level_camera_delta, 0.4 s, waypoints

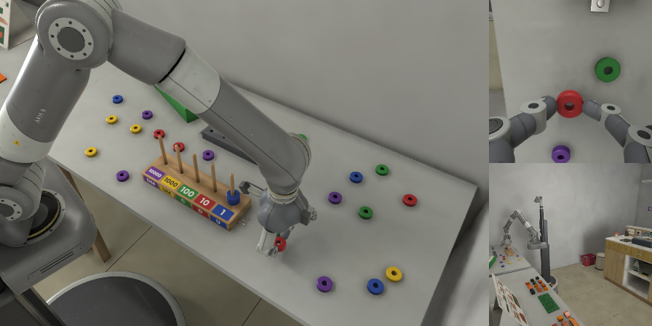R 65 820 515, 0 100 0, 58 0 82, 29, tips 0 -28 175, 30 107 171, 0 24 178, -30 106 171. Base. Camera 880, -1 73 68, 100 2 0

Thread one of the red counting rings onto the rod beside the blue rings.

R459432543500500500485t500517495i500495502m500475490r500493504 B500500500
